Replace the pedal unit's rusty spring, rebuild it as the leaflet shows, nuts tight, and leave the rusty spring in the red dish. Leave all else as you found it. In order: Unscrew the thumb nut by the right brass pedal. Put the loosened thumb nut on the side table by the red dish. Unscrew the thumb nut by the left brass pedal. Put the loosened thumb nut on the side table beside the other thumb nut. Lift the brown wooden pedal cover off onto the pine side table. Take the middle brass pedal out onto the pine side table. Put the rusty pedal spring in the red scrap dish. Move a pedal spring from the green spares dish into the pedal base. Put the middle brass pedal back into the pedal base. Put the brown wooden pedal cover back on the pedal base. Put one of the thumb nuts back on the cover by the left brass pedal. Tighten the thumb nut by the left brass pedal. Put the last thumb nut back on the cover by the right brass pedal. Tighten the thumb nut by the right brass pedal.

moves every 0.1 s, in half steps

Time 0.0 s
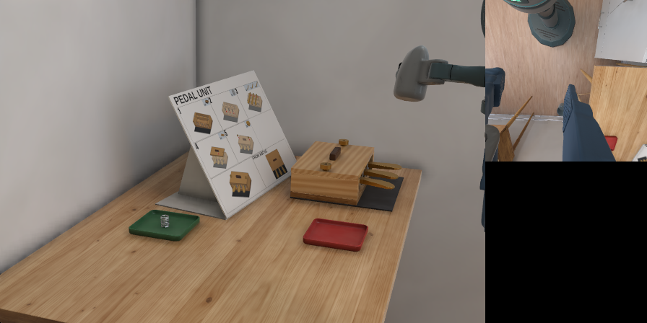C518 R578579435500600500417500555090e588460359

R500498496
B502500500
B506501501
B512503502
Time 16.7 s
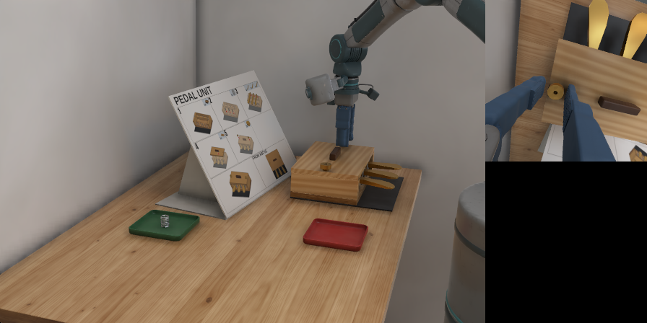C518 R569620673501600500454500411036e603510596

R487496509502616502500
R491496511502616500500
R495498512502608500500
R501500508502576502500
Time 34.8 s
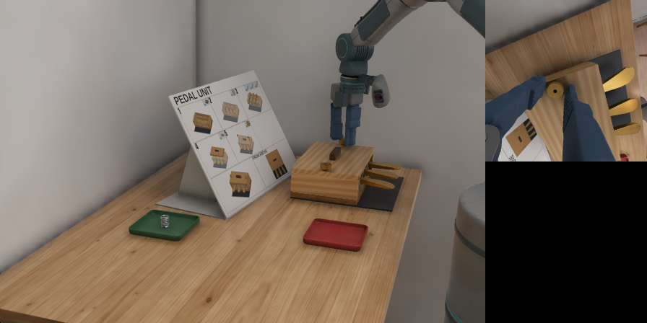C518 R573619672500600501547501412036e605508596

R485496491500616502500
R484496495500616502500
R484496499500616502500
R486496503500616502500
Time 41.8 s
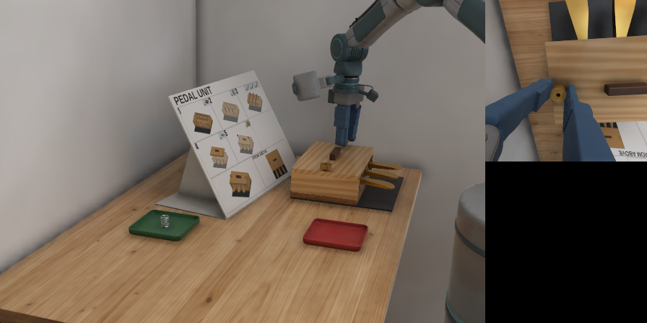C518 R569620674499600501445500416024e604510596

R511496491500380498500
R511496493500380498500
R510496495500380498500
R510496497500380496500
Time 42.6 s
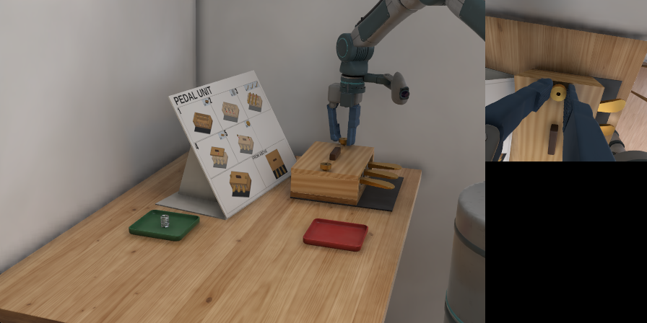C518 R573620675500600501588501453025e606510597

R504496498500412500500
R502498496500442500512
R503498492500474500500
hold
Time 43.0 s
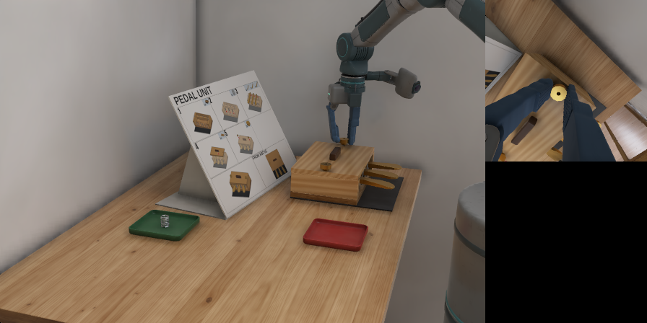C518 R574620677500600501600500507026e606511598

hold
hold
hold
R504494498500504500500
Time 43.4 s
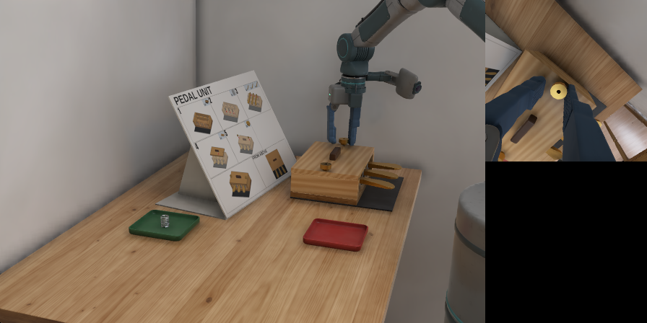C518 R574620676500600501600500507036e606511598

R508490497500512500500
R509490493500532500500
R503494488500560500500
R499498486500580500500
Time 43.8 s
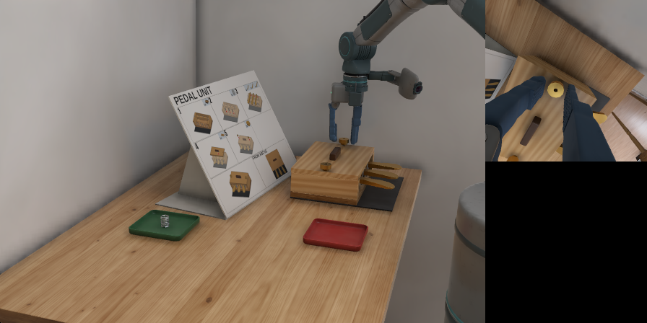C518 R575619675500600501599500483036e607509597

R495498486500588500500
R495498490500572500500
R492500495500544500500
R494502497500522500485
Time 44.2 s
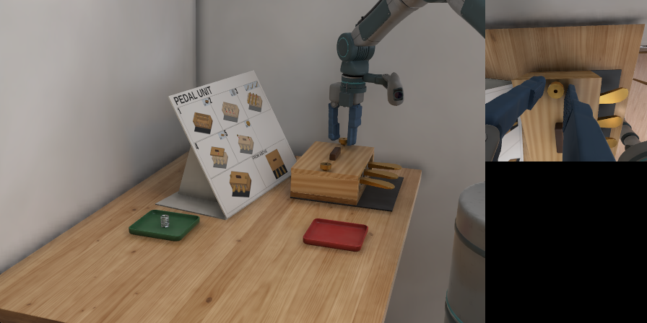C518 R574619674500600501579500439036e606509596

R498500498
hold
hold
hold
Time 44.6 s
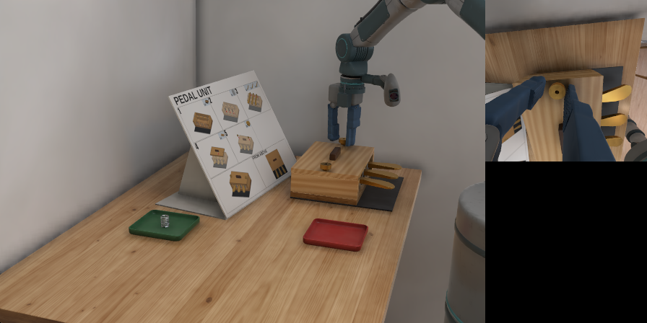C518 R573620674500600501576500434036e606509596

hold
hold
R505498494498500500500
R505498494498488500500
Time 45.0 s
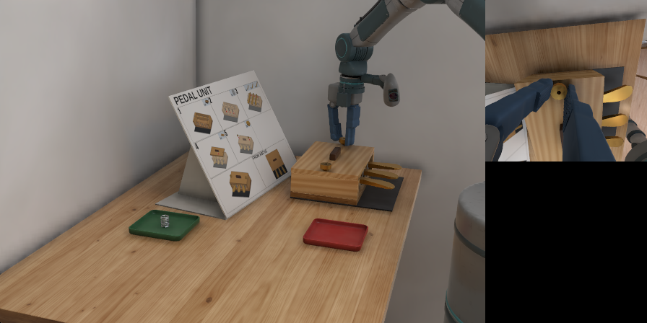C518 R573619674500600501576501434024e606509596

R506498497500466500496
R506498501500440500500
R506498503500418498500
R506498505500414498500
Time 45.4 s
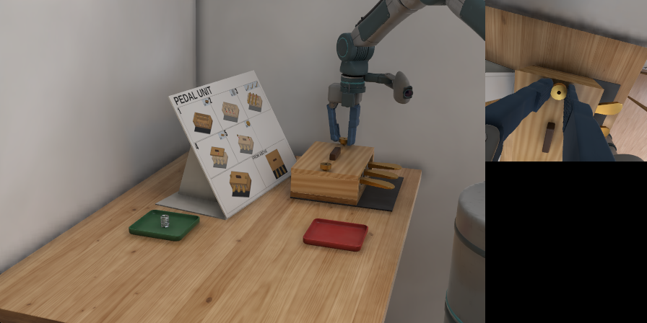C518 R573619675500600501595501469024e606510597

R504498502500428498500
R504496500500452500500
R502494496500478500500
hold
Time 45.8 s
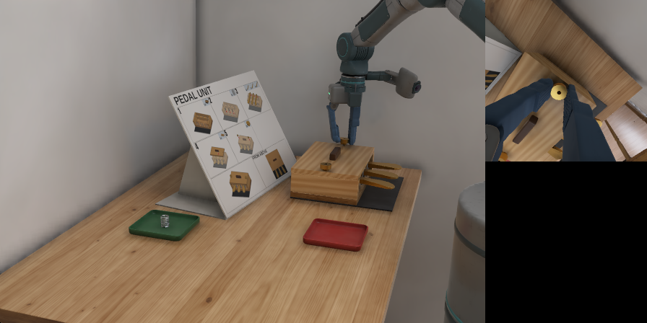C518 R574619676500600500600500505024e606511598

R503494494
hold
hold
R503490494
R501482490500504500500
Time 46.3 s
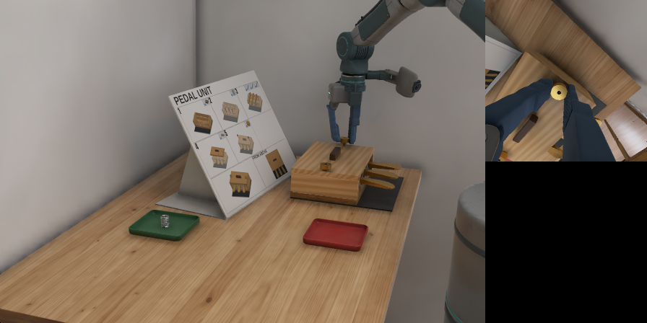C518 R574619676500600500600500505024e606511597

R496466472500530500500
R491458447500560500500
R485464416500586500500
R481478394498602500500
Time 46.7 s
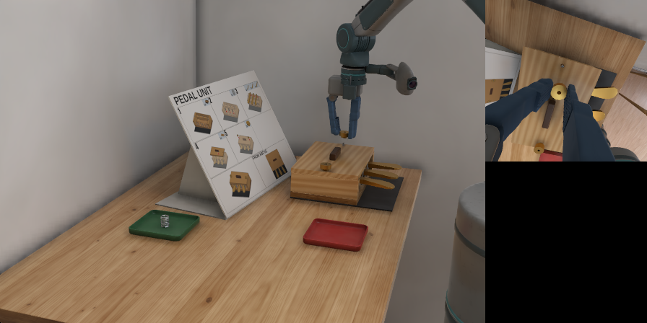C518 R571612663500600502590501457024e606500590

R478486382498610500500
R478490380496610500500
R480494380496610502500
R480498382498610502500
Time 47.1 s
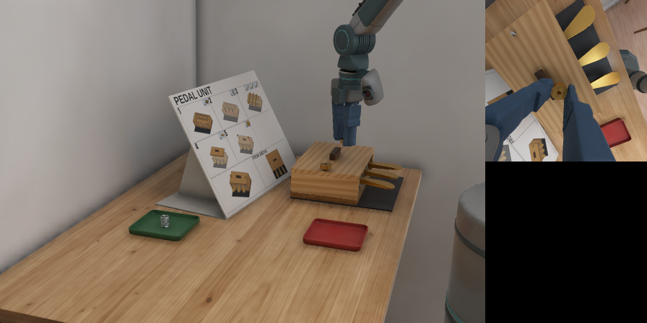C518 R567611639501600501530501405024e604486577

R478498380498610502500
R478500380498610502500
R478508382498610502500
R480520386498608502500
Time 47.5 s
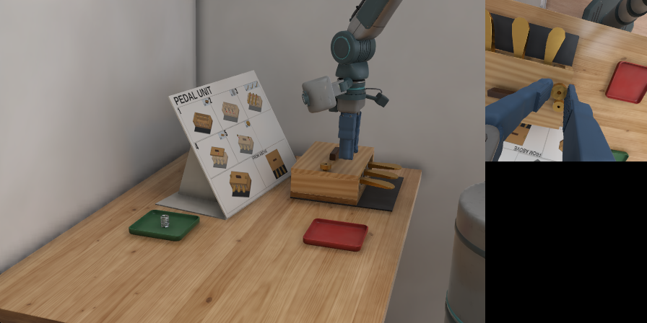C518 R562613614501600500452501412024e601478565

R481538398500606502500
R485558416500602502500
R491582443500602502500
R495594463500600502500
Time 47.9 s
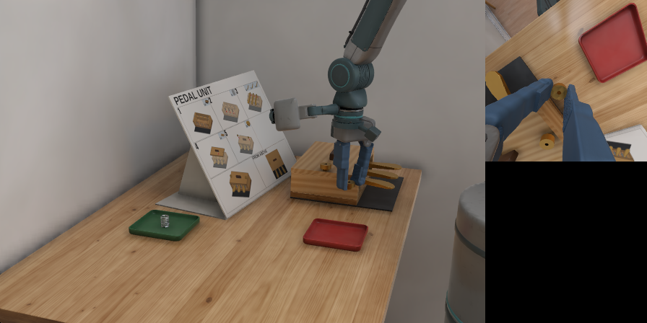C518 R559627599500600500405500470024e594480563

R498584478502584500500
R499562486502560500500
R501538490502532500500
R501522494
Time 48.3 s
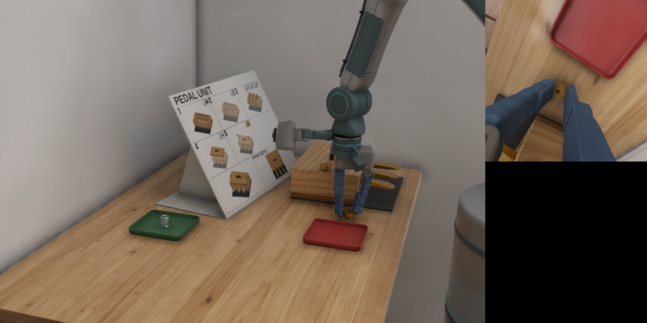C518 R559640596501600500400501507021e587489568

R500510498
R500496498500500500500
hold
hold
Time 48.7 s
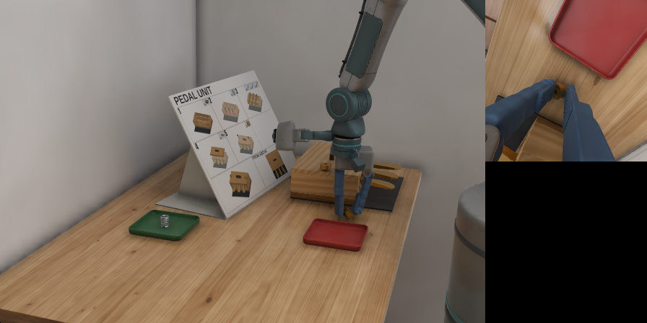C518 R559640596501600500400501508020e587489568

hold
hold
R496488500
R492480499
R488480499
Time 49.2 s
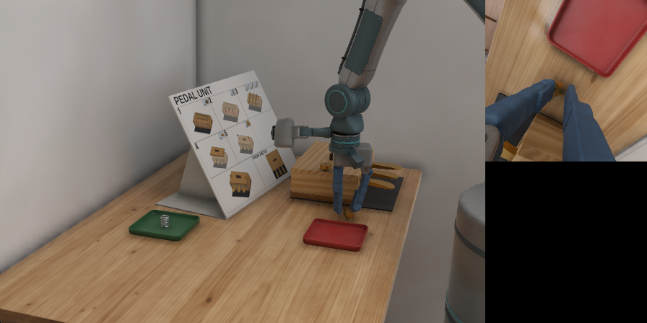C518 R558637596501600500400501507020e587488567

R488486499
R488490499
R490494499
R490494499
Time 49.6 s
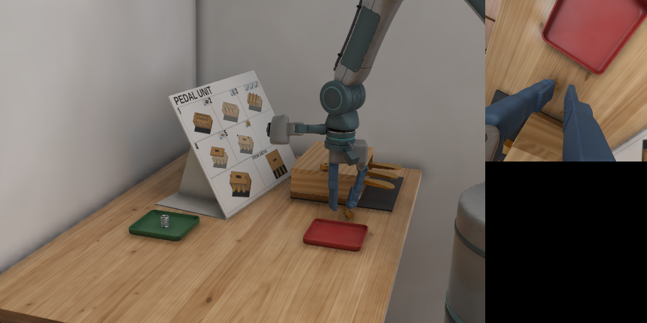C518 R555636597501600500400501507020e587488566

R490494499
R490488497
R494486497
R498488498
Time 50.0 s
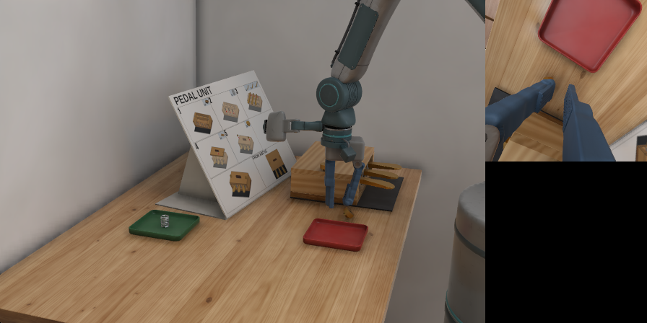C518 R554634597501600500400501507020e587487565

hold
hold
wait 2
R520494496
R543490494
